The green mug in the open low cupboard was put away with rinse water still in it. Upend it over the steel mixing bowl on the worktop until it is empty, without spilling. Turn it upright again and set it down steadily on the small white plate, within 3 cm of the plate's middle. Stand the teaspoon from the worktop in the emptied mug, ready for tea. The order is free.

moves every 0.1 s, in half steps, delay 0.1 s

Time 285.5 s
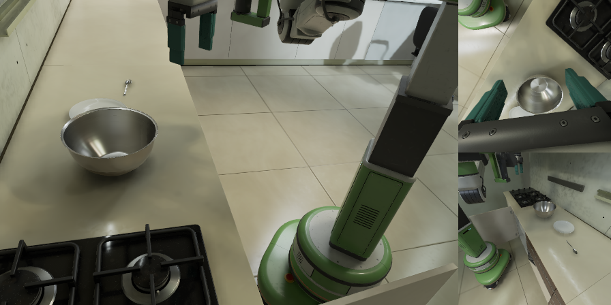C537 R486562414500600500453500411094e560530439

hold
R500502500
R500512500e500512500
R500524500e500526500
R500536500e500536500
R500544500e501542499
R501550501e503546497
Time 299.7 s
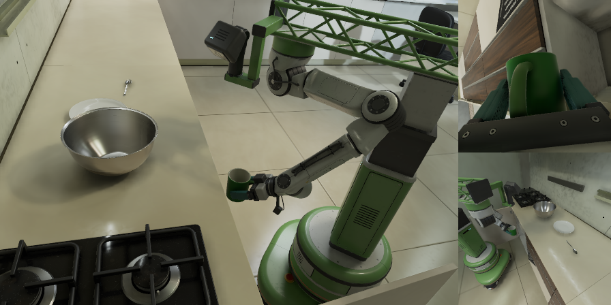C537 R527703471424550541453500412079e614600448

R500474500e501476501
R501464499e501464501
R500454500e503456503
R500448500e503450503
R501450501e501450501
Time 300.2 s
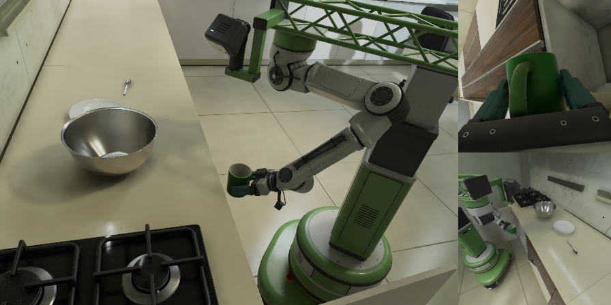C537 R526694471423550541453500412079e614591448

R500456500e500456500
R500456500e501458501
R500458500e501460501
R503462500e501462501
R500466500e503466500
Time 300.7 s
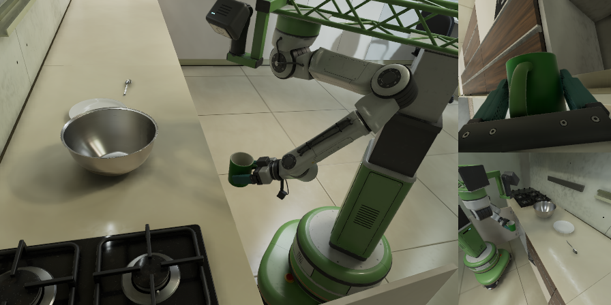C537 R527682471424550541453500412079e614580448

R500458500e501460501
R500460500e501460501
R500464500e501464501
R500468500e503466500
R500462500e500464500
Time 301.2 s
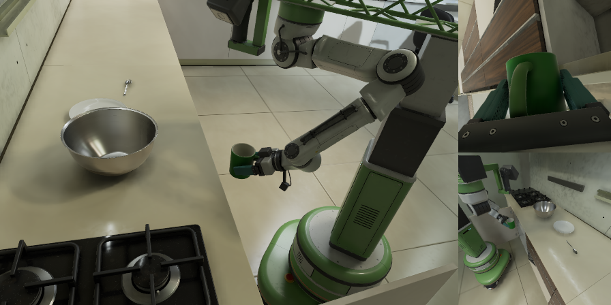C537 R526673471424550541453500412079e614570448

R501460499e501460501
R500464500e503462500
R501460501e503460500
R501454501e501456501
R501456499e501456501
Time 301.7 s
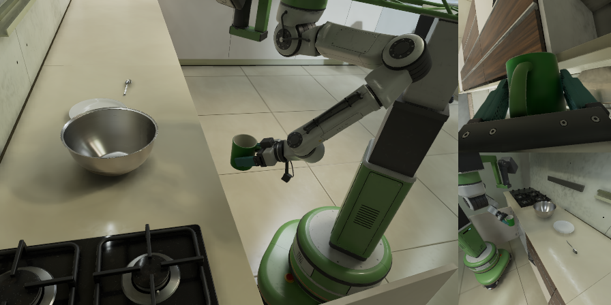C537 R527663471424550541453500412079e614560448

R500466500e501468499
R500480500e500480497
hold
hold
hold
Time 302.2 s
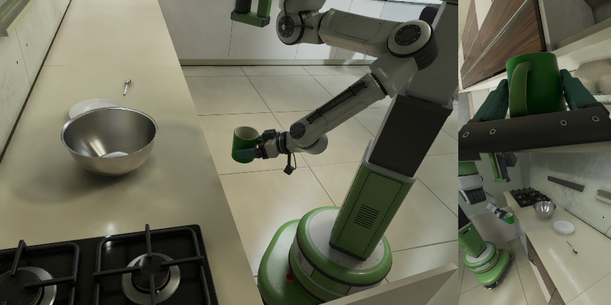C537 R527658471424550541453500412079e614556448

hold
hold
R492492500500498500500
R480486500500496500500
R460476500500492500500
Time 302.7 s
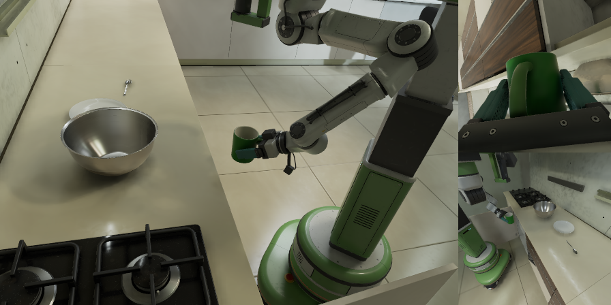C537 R525657471423550540454500411079e613555447

R442466499500486500500
R425452499501480501500
R417442497501474501500
R412436495500470503500
R412434495500468503500
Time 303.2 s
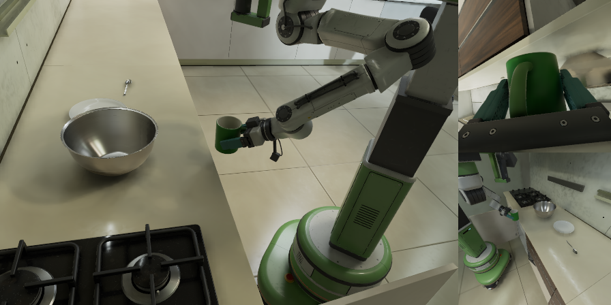C537 R510648471418550528467500406079e611554446

R412434495501468501500
R412434492501468501500
R411438491499472501500
R408442488499474501500
R404448487500478503500
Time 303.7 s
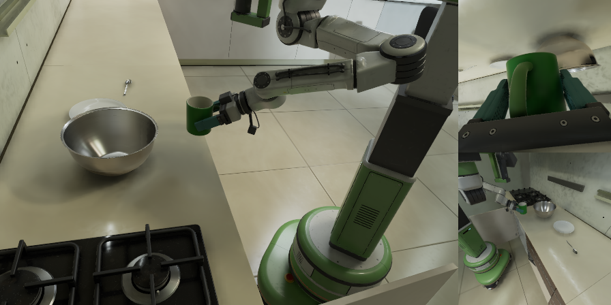C537 R484630469414551502497499400079e604567440

R401454487501482501500e405534457
R398462487501486501500
R397468488500488503500
R397476488500492503500
R394482488499496501500
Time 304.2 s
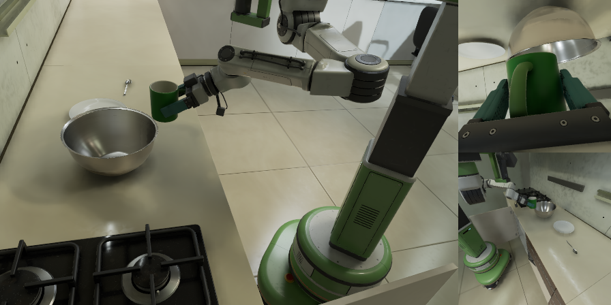C537 R457621466414550491511500401079e576574431

R394490491499496501500
R395494495
R407500498500498500500e407496501
R422502499500498500500e418490506
R448502499500496503500e446500506
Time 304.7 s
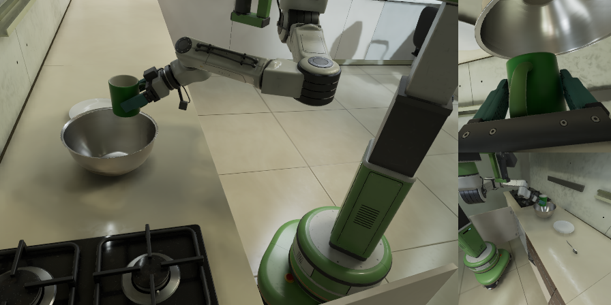C537 R433619464414550489513500401079e554575430

R469502500e470508505
R486496500e484504504
Re496500501
hold
hold
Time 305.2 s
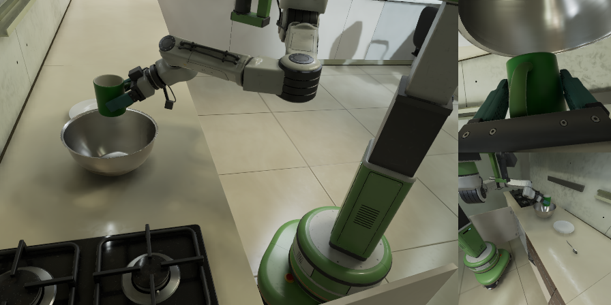C537 R425620464414550487515500401079e546575431

R500500503504498501500
R499502507510494501500
R497506511520488503500
R496506516531484505500
R493506518540480508500
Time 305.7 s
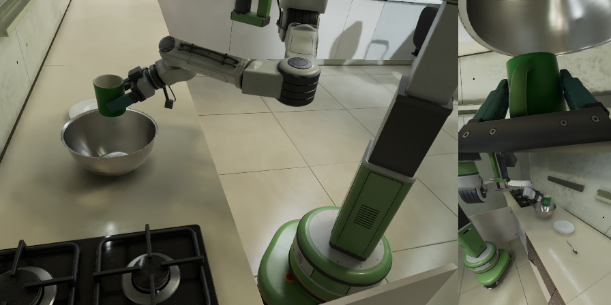C537 R425621466414550487520508402079e546579431

R492506517545478508500
R490508516545478508500
R490506513543478508500
R490502510538480510500e499558518
R493502507535482510500e503550517
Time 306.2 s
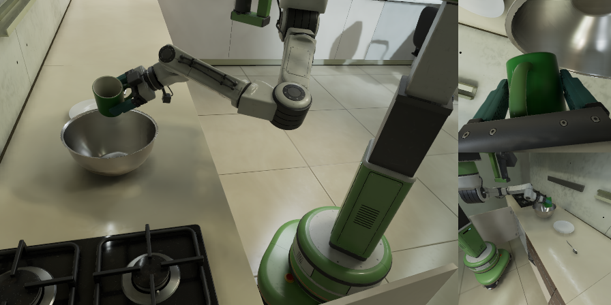C537 R422623470413549489536546418079e546598435

R493502504531484508500
R494500503530486507500
R494500503528486508500
R496500501528486508500
R494498500528486508500
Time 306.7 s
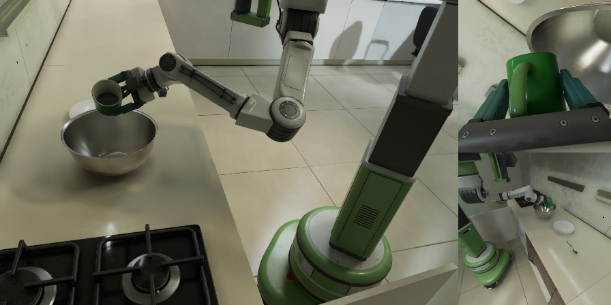C537 R420625471411546491543571444079e546613441

R496498499530486507500
R496498499530488507500e503534520
R496498499530488510500
R497496497530488510500
R499498496528488508500e504532521
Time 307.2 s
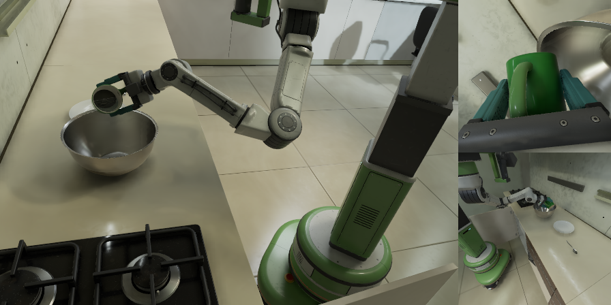C537 R419625470410542492542586471079e547623448

R499496493528488508500
R499496493530488510500
R499496493530488510500
R500496492530488510500e506526523
R501494490530490510500
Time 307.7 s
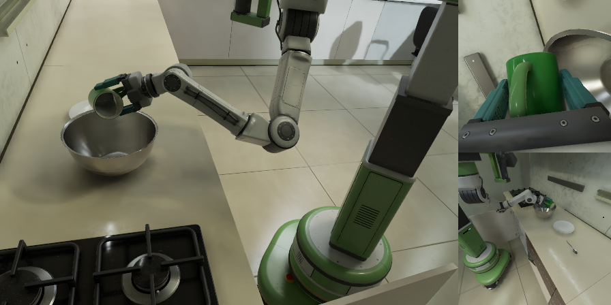C537 R418625469407537493537593500079e548631454

R501494490530490510500
R503494491530490510500
R504494490530490510500
R504494487533490510500
R504492484537490511500
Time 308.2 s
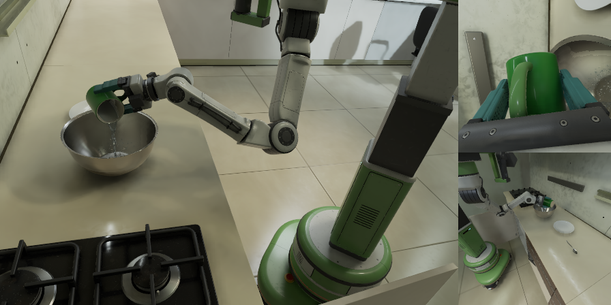C537 R418624466405531494528591530079e550638460

R507490484543490514500e512526528
R510486482548490517500e513526530
R511486477551490519500e513528535
R514484474554490519500
R517482477554492519500
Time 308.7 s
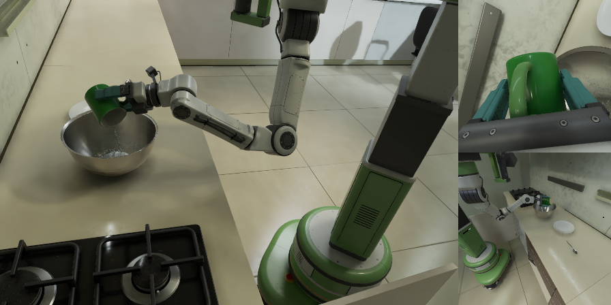C537 R420621461403522496514576564079e552644467

R518482479554494519500
R517482483547496518500
R514484486540498514500e506514520
R511488491527500510500e506508511
R507492493516500507500e503504508
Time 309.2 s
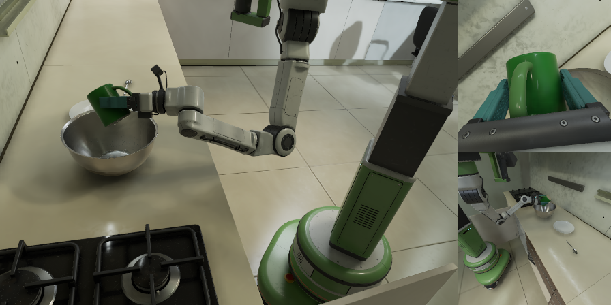C537 R424617456400508498501541591079e554650476

R503496497507498504500e500502506
hold
R501498501500500500500
hold
hold
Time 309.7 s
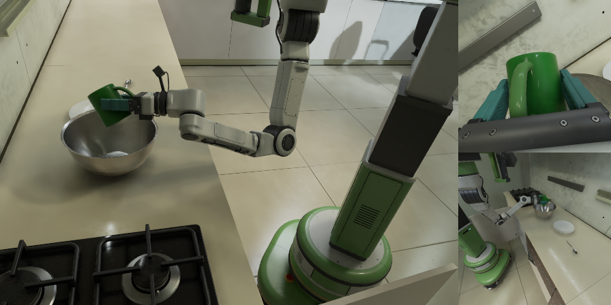C537 R425617455400505498500534594079e555651477

hold
hold
hold
hold
hold
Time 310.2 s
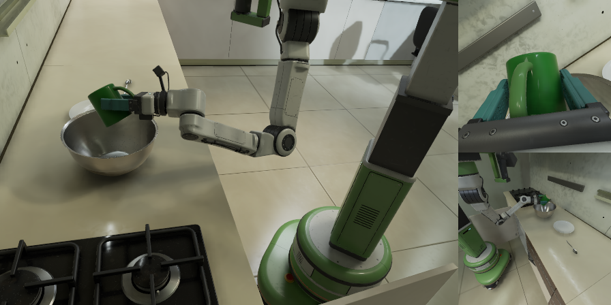C537 R425617455400505498500534594079e555651477

hold
hold
hold
hold
hold
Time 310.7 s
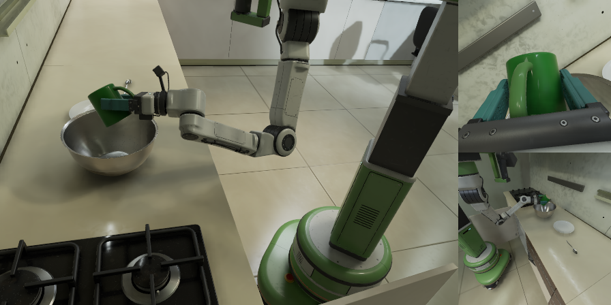C537 R425617455400505498500534594079e555651477

hold
hold
hold
hold
hold
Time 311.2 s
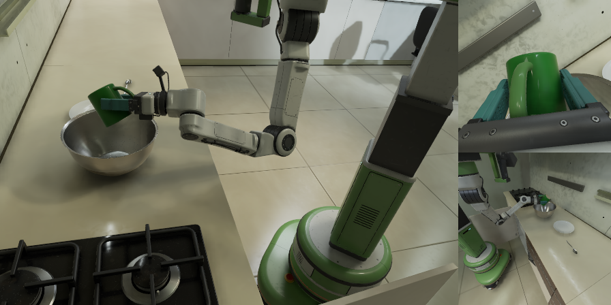C537 R425617455400505498500534594079e555651477

hold
hold
hold
hold
hold
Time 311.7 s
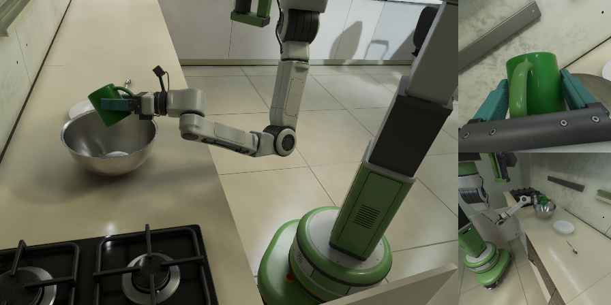C537 R425617455400505498500534594079e555651477

hold
hold
hold
hold
hold
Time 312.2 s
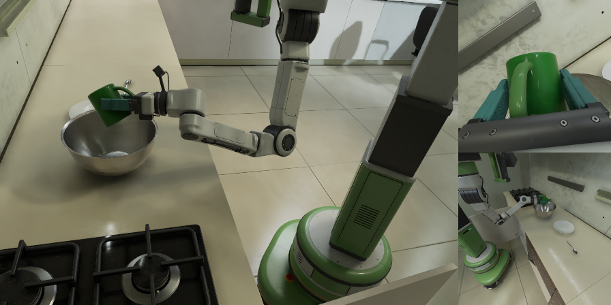C537 R425617455400505498500534594079e555651477

hold
hold
hold
hold
hold
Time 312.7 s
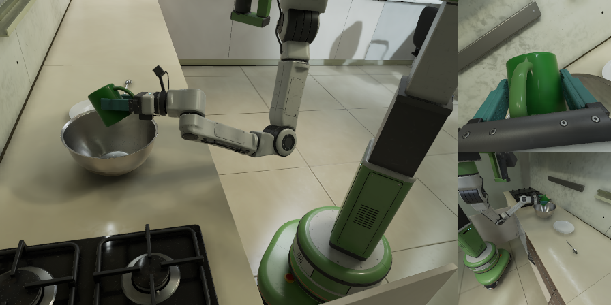C537 R425617455400505498500534594079e555651477

hold
hold
hold
hold
hold
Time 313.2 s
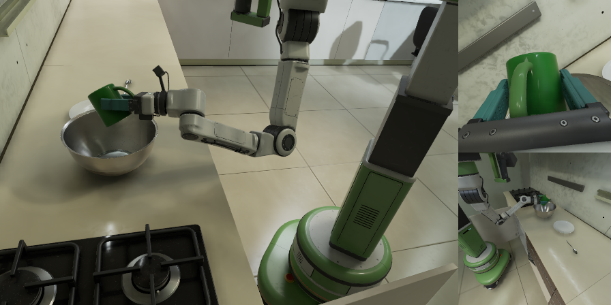C537 R425617455400505498500534594079e555651477

hold
hold
hold
hold
hold
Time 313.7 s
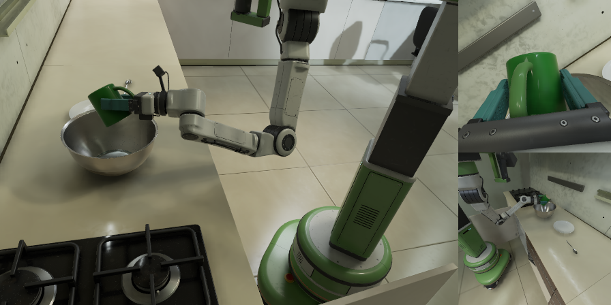C537 R425617455400505498500534594079e555651477

hold
hold
hold
hold
hold
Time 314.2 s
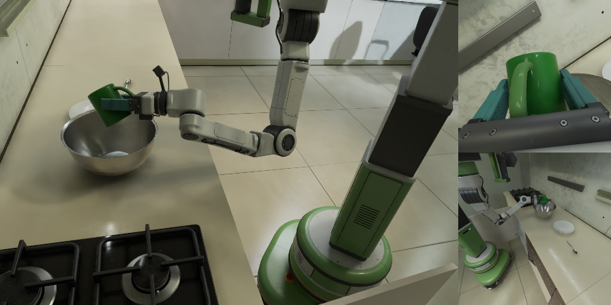C537 R425617455400505498500534594079e555651477

hold
hold
hold
hold
R499498501496500499500
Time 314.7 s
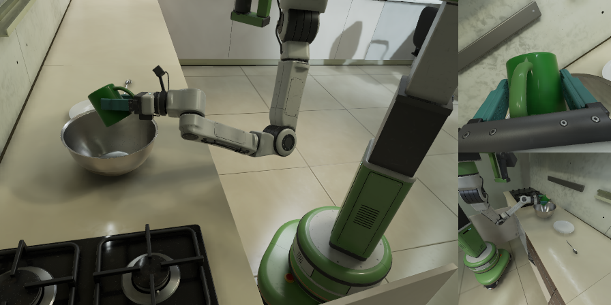C537 R425617455400505498500534594079e555651477

R496498504490502496500
R492500509480502495500
R489502511470502490500
R486502517457504486500
R483504523448506482500
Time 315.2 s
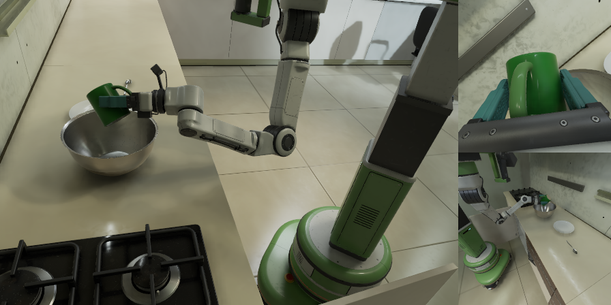C537 R423617457401511498504550587079e554648472

R483504528438508481500e487464451
R483502531431510479500e484454442
R486498531426514478500
R489496531426518478500
R493494527426522478500e480430435
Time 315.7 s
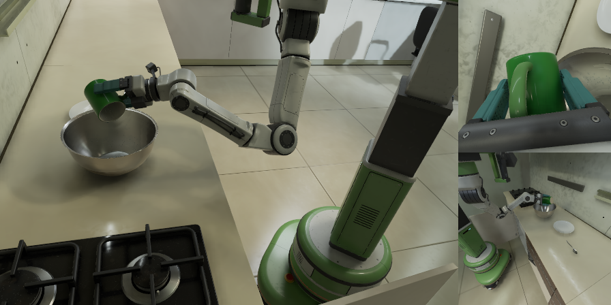C537 R419618464404526495521585547079e550639461

R496492527426522478500e477422435
R493486538429520481500e464422445
R486486557432520481500
R479496575435516481500
R475512588438512481500e407444498
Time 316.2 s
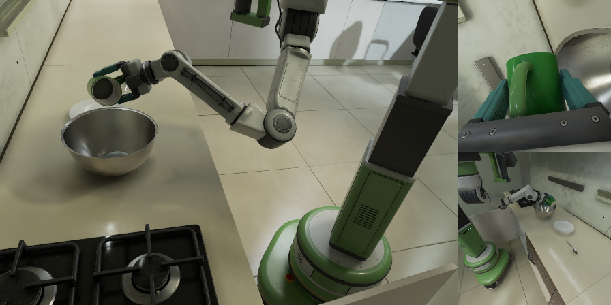C537 R416616476410542489543587474079e537617446

R475530594439512479500e400448511
R477544589439514479500e400454522
R478554582438516478500e400458533
R477560578436516474500e399458543
R475556568436516474500e400456553
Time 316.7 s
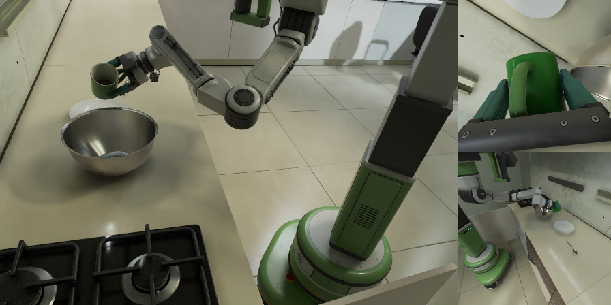C537 R409627499416548474550548428079e510604453

R474552561439516474500e404456560
R464546554450506476500
R457544550467496482500
R457544544484484490500
R462542533494478497500
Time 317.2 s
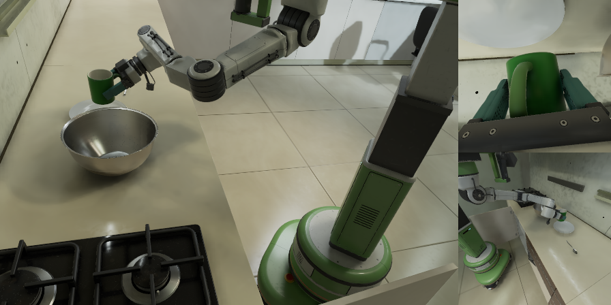C537 R400641514425550456551501414079e488600473

R476534521500482500500e468516561
R490524510501490501500e485508533
R499512504501496501500
hold
R501498499500500500500
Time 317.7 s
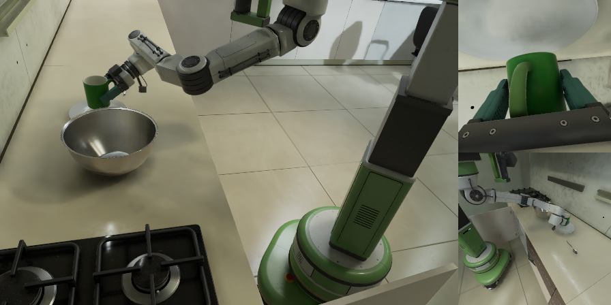C537 R395648518431550448561500421079e484603482

R501496499
R500498500
R499504501
R499514501
R497522500
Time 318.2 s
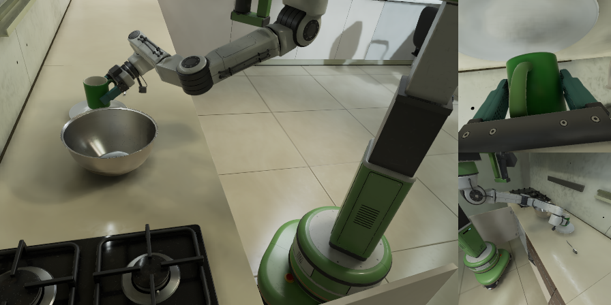C537 R395649518431550447561500421079e484603482

R497528500
R499528501
R499526501
R499518501
R500512500
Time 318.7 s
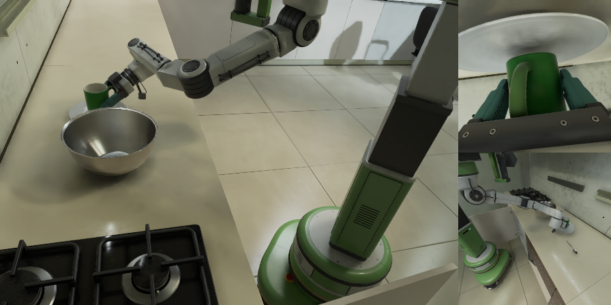C537 R394657518431550448561500421079e485607485

R500506500
R500504500
hold
hold
hold
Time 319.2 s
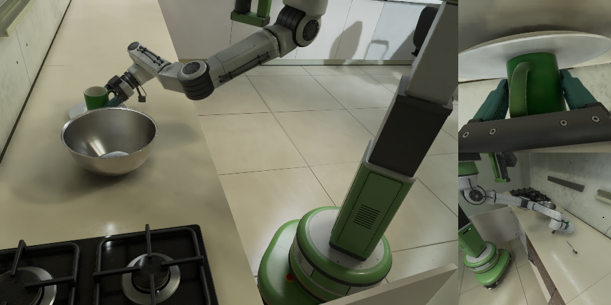C537 R394659518431550448561500421079e485608485

R501500501
R501502501
hold
hold
R501504499500500500515
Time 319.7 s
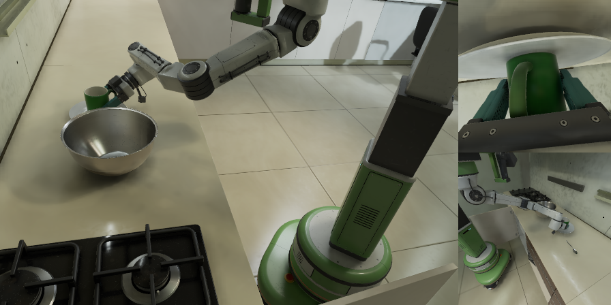C537 R394659518431550447561500421079e485608485

hold
hold
hold
R500502500
hold
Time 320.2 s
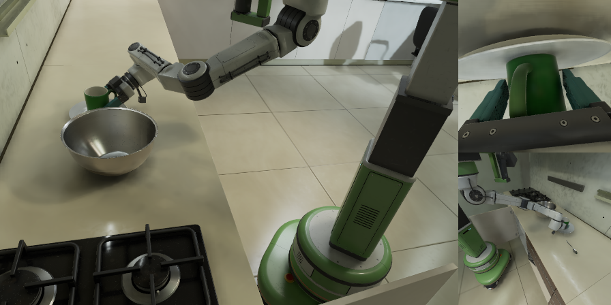C537 R394659518431550447561500421089e485609485

R504496504
R511490508e497490497
R527480518
R543468531
R554460542
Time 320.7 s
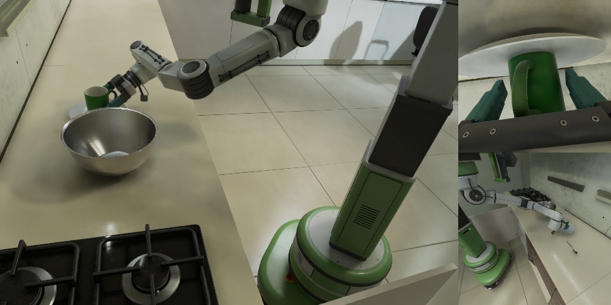C537 R397657520431550447561500421094e485607485

R558454546e492488503
R553462549511492497500e490494513
R534476551530482493500e492508526
R515488551545474488500e495522534
R502498547554470485500e498526537
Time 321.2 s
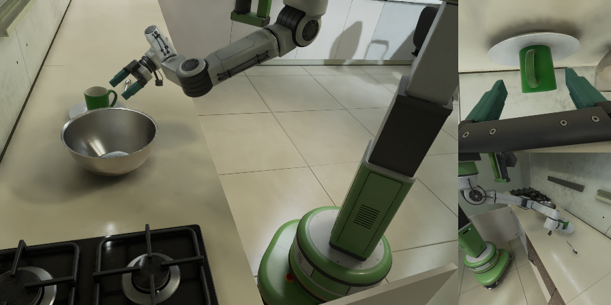C537 R409648533435556449565507424094e483607487

R495504545556468485500e499526538
R493506544556466482500e496522538
R493506544555466481500e496518535
R493504544555466481500e497516534
R495504542554468480500e497512531
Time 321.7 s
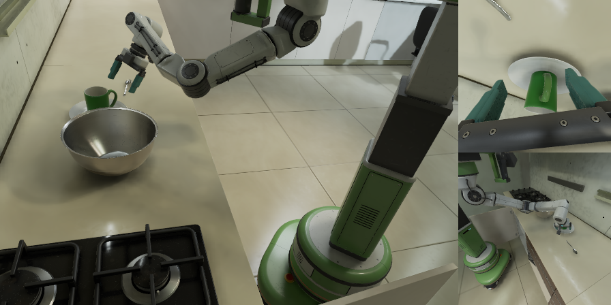C537 R409648546461588472588526461094e482613499

R498506542554468477500
R496504541552468475500
R496504541551468474500
R498504537546472473500
R499502530539476477500
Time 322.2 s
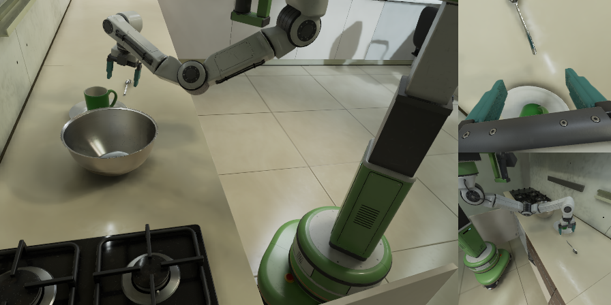C537 R408650556484598506599517497094e481616505

R500500523530482481500
R500500514520488488500
R500500508511494494500
hold
hold
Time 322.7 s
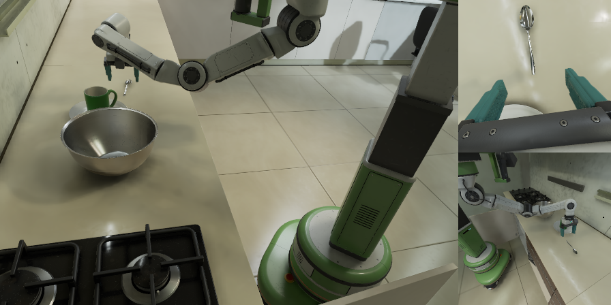C537 R407650562496596529599500514094e481616509

hold
R499506504500500500460
R497514509500502500460
R496522513500502500460
R494526514500502500460
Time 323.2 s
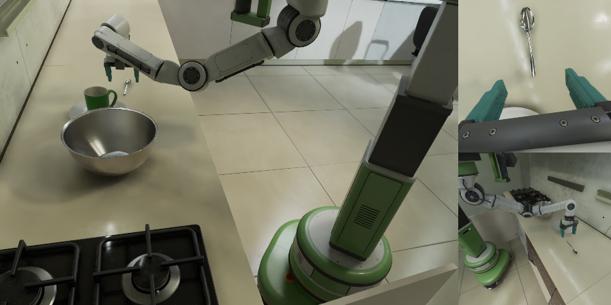C537 R407652563496596529599500513088e481617510

R494530514500504500460
R496530513500504500460e499498507
R496530510500502500465
R497528509500502500500
R499530510500504500500
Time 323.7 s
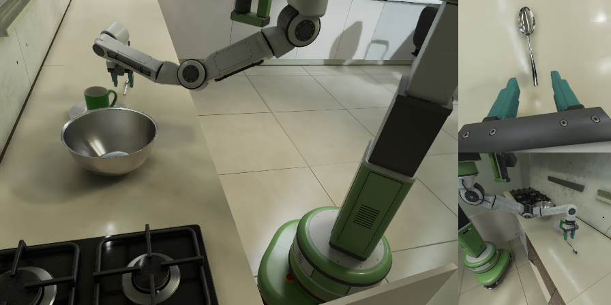C537 R406660566497596529599499510043e481617513

R497528509501504501500
R499524504
R500520503500502500500
R501518501
R500514500
